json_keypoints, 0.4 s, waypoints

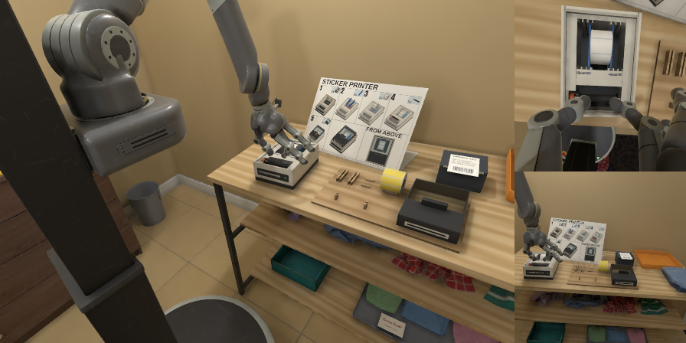R 527 -10 120, 26 0 -96, 14 -99 4, 32, tips 0 -29 176, 30 118 161, 0 27 178, -30 119 161. Base. Camera -122 -580 572, 59 62 -52, 67 -73 -11
{"arm": {"points": [495.0, -9.9, 236.2, 522.8, 15.5, 119.3, 530.3, -36.0, 121.5], "thumb": [0.0, -28.8, 175.6], "index": [30.3, 118.4, 161.4], "middle": [0.0, 26.6, 178.1], "ring": [-30.3, 118.6, 161.2]}, "base": [0.0, 0.0, 0.000]}

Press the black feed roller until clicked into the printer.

{"arm": {"points": [494.0, -10.2, 215.9, 521.8, 16.1, 99.2, 529.4, -35.5, 101.0], "thumb": [0.0, -28.7, 175.5], "index": [30.3, 125.6, 155.7], "middle": [0.0, 26.8, 178.1], "ring": [-30.3, 125.9, 155.5]}, "base": [0.2, 0.0, 0.000]}
